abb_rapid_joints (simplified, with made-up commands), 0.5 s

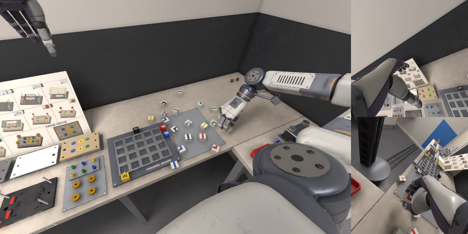R joints 65 104 -85 101 131 -73 -100, 306 -491 939, -1 -1 -100, 9 100 -1, 24, tips 16 27 125, 24 66 125, 6 66 126, -10 41 58, -21 41 53. L joints 111 5 -72 65 69 -97 56, 625 -30 1294, 0 0 -100, -100 0 0, 96, tips 15 12 123, 21 -106 124, 4 -106 125, -13 -107 122, -28 -104 102. Torso joints 716. Base. Camera 115 -49 1429, 56 -42 -71, -61 -79 0
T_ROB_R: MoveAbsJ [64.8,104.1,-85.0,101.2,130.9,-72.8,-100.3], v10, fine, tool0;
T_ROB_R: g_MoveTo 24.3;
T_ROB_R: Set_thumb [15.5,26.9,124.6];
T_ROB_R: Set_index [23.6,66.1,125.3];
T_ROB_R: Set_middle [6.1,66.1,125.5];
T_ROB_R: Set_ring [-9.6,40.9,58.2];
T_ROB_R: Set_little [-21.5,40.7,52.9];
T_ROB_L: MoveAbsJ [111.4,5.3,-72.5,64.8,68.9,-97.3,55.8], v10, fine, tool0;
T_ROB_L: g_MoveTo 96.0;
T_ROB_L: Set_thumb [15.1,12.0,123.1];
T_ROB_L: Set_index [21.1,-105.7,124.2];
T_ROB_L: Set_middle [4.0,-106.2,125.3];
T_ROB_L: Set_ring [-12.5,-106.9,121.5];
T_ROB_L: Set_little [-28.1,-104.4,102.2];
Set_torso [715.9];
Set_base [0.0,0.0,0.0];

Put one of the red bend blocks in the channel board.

T_ROB_R: MoveAbsJ [64.3,92.3,-79.5,110.7,122.3,-62.1,-76.3], v300, fine, tool0;
T_ROB_R: g_MoveTo 9.2;
T_ROB_R: Set_thumb [16.2,35.0,122.5];
T_ROB_R: Set_index [23.6,62.3,124.5];
T_ROB_R: Set_middle [5.9,62.4,124.4];
T_ROB_R: Set_ring [-10.2,41.7,57.5];
T_ROB_R: Set_little [-21.1,40.6,53.0];
Set_base [0.0,0.1,0.0];
